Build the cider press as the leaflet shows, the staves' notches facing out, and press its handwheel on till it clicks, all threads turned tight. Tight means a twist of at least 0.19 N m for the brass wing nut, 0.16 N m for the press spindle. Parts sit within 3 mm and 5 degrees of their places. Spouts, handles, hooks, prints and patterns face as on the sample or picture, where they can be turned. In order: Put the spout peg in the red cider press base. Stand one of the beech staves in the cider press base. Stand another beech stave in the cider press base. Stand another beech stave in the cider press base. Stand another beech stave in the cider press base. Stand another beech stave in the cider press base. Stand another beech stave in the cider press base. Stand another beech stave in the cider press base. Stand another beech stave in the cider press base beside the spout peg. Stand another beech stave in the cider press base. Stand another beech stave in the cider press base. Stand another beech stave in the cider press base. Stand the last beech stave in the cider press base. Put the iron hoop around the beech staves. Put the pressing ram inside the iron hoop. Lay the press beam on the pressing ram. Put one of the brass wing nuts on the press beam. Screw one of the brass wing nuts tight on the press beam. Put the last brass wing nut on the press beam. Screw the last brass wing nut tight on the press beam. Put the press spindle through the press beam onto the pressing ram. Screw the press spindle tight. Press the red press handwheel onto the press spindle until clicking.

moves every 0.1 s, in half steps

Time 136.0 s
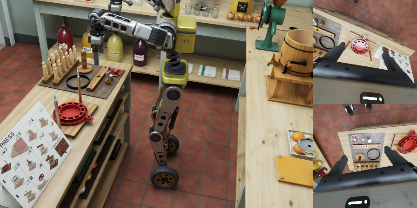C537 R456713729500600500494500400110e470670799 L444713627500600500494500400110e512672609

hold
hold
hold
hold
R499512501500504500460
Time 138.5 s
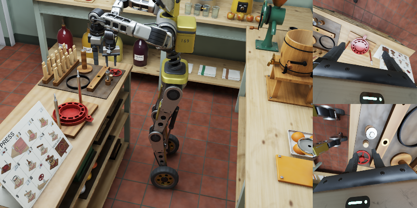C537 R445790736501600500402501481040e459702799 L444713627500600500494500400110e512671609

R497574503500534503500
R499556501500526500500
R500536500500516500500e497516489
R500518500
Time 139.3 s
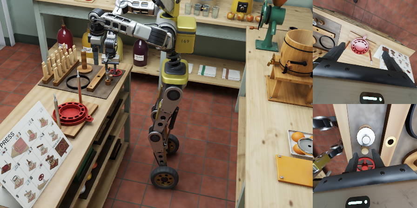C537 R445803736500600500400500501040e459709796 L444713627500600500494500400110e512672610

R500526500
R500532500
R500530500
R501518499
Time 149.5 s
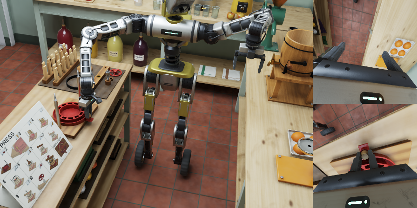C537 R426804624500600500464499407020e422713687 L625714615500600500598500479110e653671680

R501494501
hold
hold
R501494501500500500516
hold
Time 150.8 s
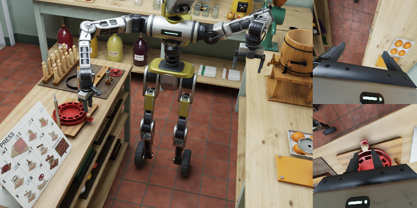C537 R426789624500600499464499407036e419705691 L625713615500600500598500479110e653671680

R500394500
R500392500
R500392500
R500394500e503456511
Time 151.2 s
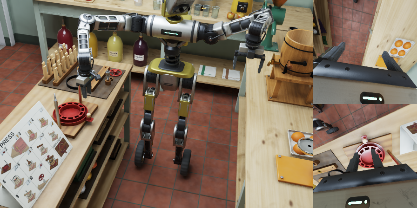C537 R426766625500600499464499407036e418697695 L625713615500600500598500479110e653671680

R500394500
R501392499
R500396500
R500402500
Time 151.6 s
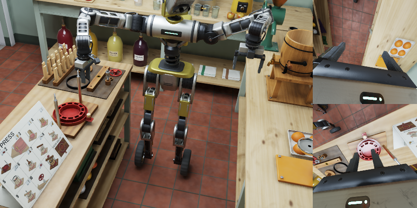C537 R426742625500600499464499407036e419689697 L625713615500600500598500479110e653671680

R500420500
R500446500
R499472499
hold
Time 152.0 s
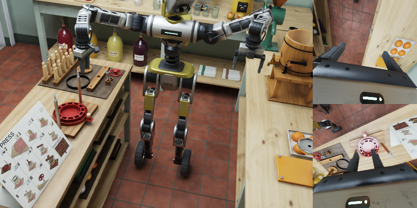C537 R426730625500600500464499407036e421684696 L625713615500600500598500479110e653671680

R500500500
hold
hold
R500500500501500499500
R499504501501502496500
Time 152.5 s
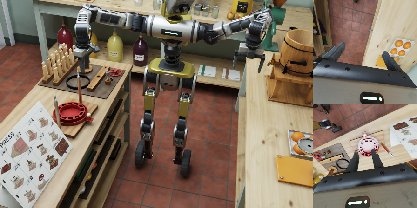C537 R426730625500600500464500407036e421684696 L625713615500600500598500479110e653671680

R494508506500504492500
R490512510499508487500
R484516516499510482500
R480520520497514477500
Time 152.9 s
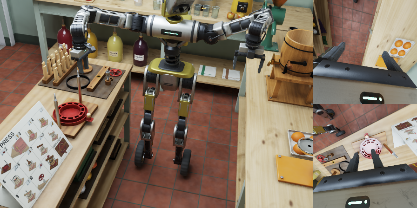C537 R424732627509600499460503408036e419687699 L625713615500600500598500479110e653671680

R475524525496518473500e475538534
R469524534497522469500e473546541
R459524541496526465500e475544551
R452522548493528465500e476544561
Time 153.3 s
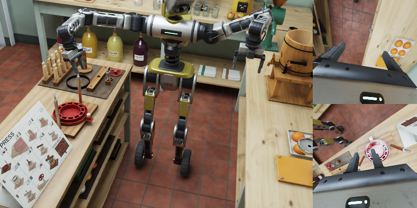C537 R419736632528596495449510414036e414696708 L625713615500600500598500479110e653671680

R443520557492532463500e479548569
R435514568492536463500e483544576
R426508579490540465500e487540586
R419502592489544469500
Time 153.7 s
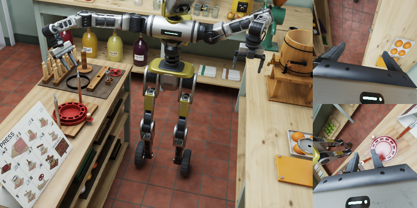C537 R404740648551582475431522431036e410705724 L625713615500600500598500479110e653671680

R417500609490544473500
R424498627494542477500
R433496643497540480500e521504606 Le500500500
R441490653499538484500e531494605
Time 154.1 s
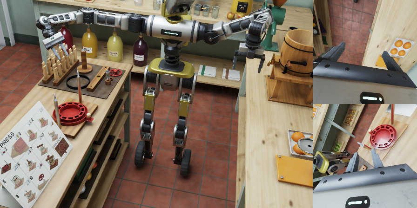C537 R387740675554571454417533454036e412708747 L625713615500600500598500479110e653671680

R450476657499538487500e537482599
R462464657497538492500e547472598
R470452654497538494500e554464591
R482440648497534500500e558462581
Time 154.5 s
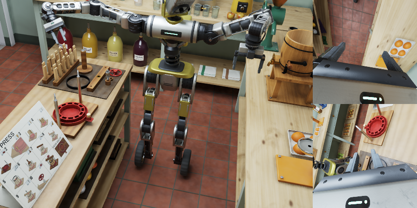C537 R379734705544567440411538476036e422703768 L625714615500600500598500479110e653672680

R491432641497532503500e558454569
R496436637506532508500e562450559
R486472641528530517500e555446541
R470522637551524523500e537454520
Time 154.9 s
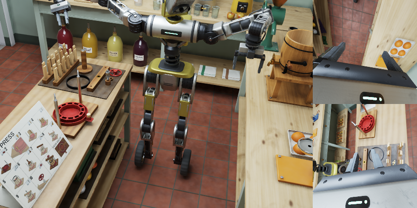C537 R376721740522573436405531504036e435692781 L625713615500600500598500479110e653672680

R463548624559518520500e518464504
R466548613561512516500e508472497
R474532607555506513500e506476494
R480518599548504511500e503480494
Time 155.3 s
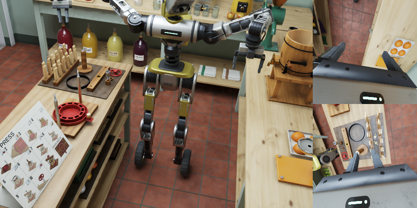C537 R369729765506595470404513523036e438686781 L625713615500600500598500479110e653671680

R486508585542502509500e503482494
R490504569535502507500
R494500554525500506500
R497498537517500503500
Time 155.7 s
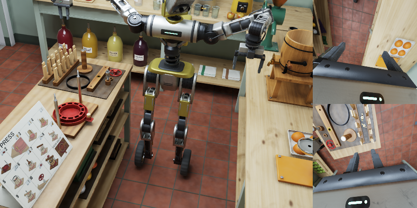C537 R367730781501600496403502526036e439682780 L625713615500600500598500479110e653671680

R497498520510500501500
hold
hold
R497512500500500500492
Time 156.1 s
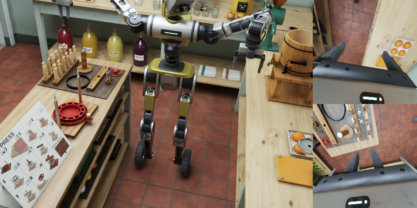C537 R367730783500600500403500526036e439681780 L625713615500600500598500479110e653671680

R494526503
R489552506
R483574508
R480590508
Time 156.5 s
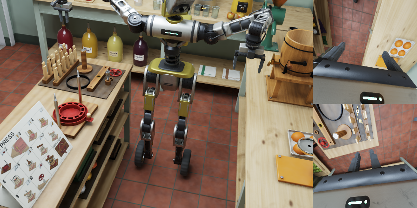C537 R365738784500600500403500526028e437686780 L625713615500600500598500479110e653671680

R482598507
R482600507
R484598507
R489594506
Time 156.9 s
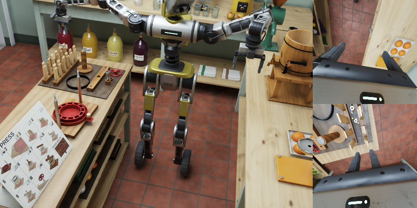C537 R361762786500600500403500526028e432697779 L625713615500600500598500479110e653671680

R493584504e486548494
R496560501e490538496
R497536500
R500516500
